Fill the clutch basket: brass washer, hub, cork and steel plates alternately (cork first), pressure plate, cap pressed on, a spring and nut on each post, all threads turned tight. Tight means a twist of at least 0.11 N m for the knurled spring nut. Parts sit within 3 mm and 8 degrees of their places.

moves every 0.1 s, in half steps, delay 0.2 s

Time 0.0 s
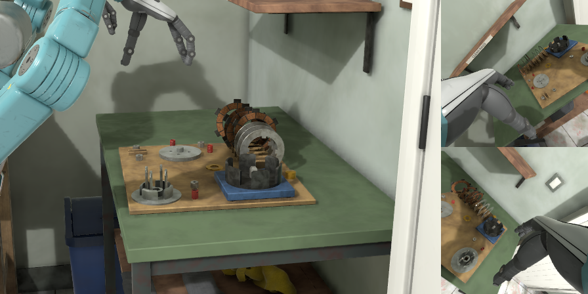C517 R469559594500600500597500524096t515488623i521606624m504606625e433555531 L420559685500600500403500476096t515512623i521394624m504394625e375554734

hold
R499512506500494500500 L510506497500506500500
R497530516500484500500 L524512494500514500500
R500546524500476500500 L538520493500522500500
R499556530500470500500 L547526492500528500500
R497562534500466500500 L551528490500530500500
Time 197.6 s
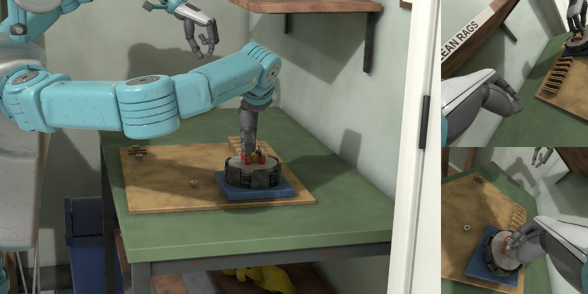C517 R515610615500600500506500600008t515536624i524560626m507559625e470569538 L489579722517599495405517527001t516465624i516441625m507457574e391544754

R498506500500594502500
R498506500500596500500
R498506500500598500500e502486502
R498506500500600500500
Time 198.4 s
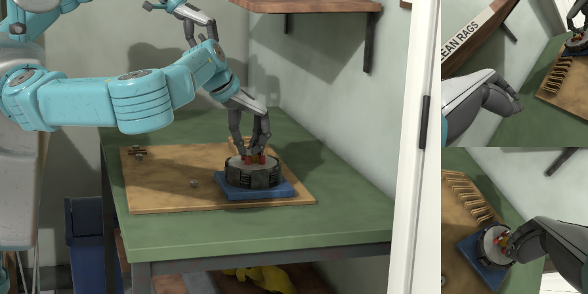C517 R514610616500600500595500532008t515536624i524559626m507559625e468565538 L489579722517599495405517527001t516465624i516441625m507457574e391544754

R500506502498600500500
R500506502498602502500e532464594
R500506502498602502500e520452597
R500506502498596500500e509452586
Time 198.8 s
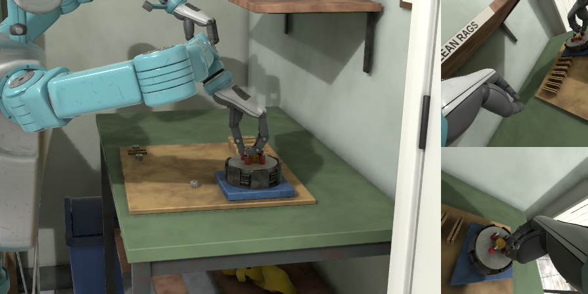C517 R514610616500600501595500468008t515536624i524559625m507559625e477558554 L489579722517599495405517527001t516465624i516441625m507457574e391544754

R500504500498564498500
R500504500
hold
hold
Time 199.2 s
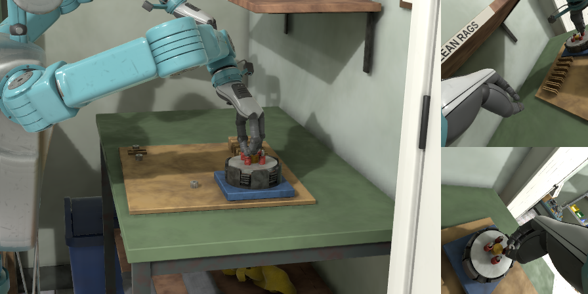C517 R514610617500600500550500413008t515536624i524559625m507559625e480550571 L489579722517599495405517527001t516465624i516441625m507457574e391544754

hold
Rt502510497i499495498m499494498
Rt501504499i500498499m500498499
Rt500499500i500501500m500501500
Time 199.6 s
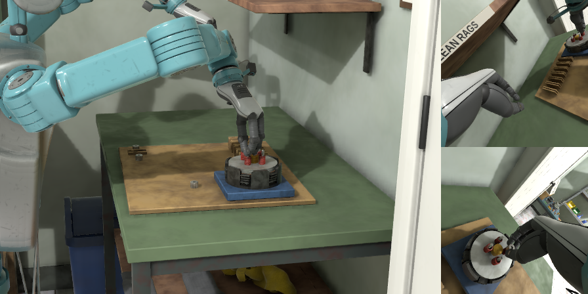C517 R514610616501600500548499412008t515536624i524559625m507559625e480550571 L489579722517599495405517527001t516465624i516441625m507457574e391544754

Rt500499500i500501500
Rt500498500i500502500m500502500
Rt500498500i500503500m500503500
Rt500498500m500503500
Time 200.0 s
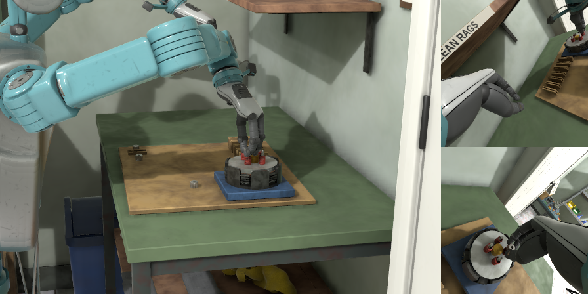C517 R514610616500600500548500412011t515534625i525560625m506560625e480550571 L489579722517599495405517527001t516465624i516441625m507457574e391544754

hold
Rt500498500
R500498500t500499500i499500500
R500492500
R500484500
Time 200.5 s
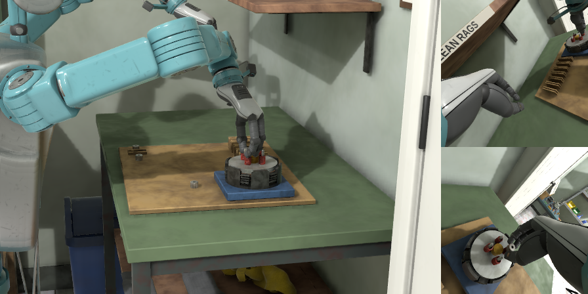C517 R514611616500600500548500412017t515531625i524563625m506563625e480550571 L489579722517599495405517527001t516465624i516441625m507457574e391544754

R502480500
R502486500
hold
hold
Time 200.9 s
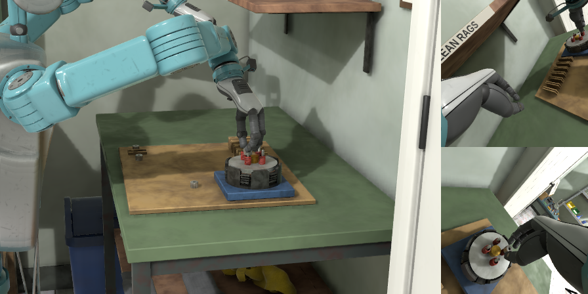C517 R514608616500600500548500412017t515531625i524563625m506563625e480549571 L489579722517599495405517527001t516465624i516441625m507457574e391544754

hold
R500498500t500506500i500495500m500495500e494486502
R500496500500494500500e492482501
R500496500502454500500i500495500m500495500e487492465
R500500498502412502500t501507498i500496499m500497499
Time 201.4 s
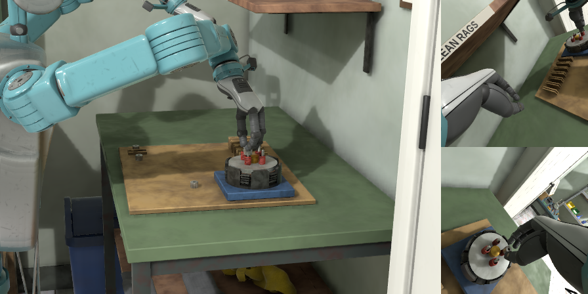C517 R514607616500600500548499412015t515532625i524562626m506562625e479548571 L489579722517599495405517527001t516465624i516441625m507457574e391544754

R498502496500394500500t500501500i500498500m500499500
R498500498500390500500t500499500e468526400
R498498500500388500500
R500500498500388500500
